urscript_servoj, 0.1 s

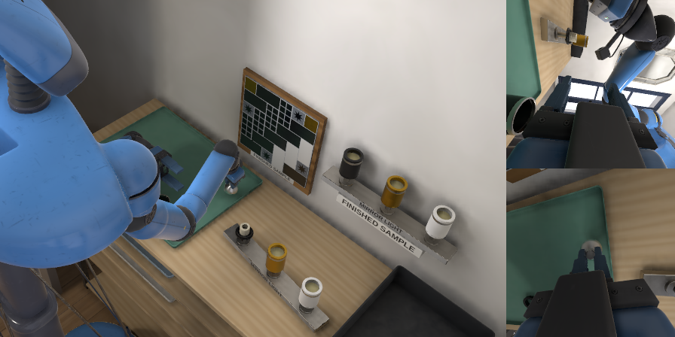R joints -20 28 65 1 -75 22, 639 -8 80, 30 12 -95, -1 -99 -13, 17. L joints 11 9 70 88 -101 -11, 470 71 163, 0 -100 1, 0 1 100, 71. Torso joints 807. Base. Camera -364 -881 1573, 54 42 -73, 68 -73 8
servoj([-0.3516, 0.4954, 1.1367, 0.0096, -1.3074, 0.3837]) # right
rq_move(210) # right
servoj([0.1971, 0.1528, 1.2296, 1.5401, -1.7640, -0.1928]) # left
rq_move(64) # left
set_torso([0.807])
set_base([0.000, 0.000, 0.0000])

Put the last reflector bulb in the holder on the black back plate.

servoj([-0.2988, 0.4090, 1.2911, 0.1794, -1.3284, 0.3425]) # right
rq_move(223) # right
set_base([0.000, 0.000, -0.0003])
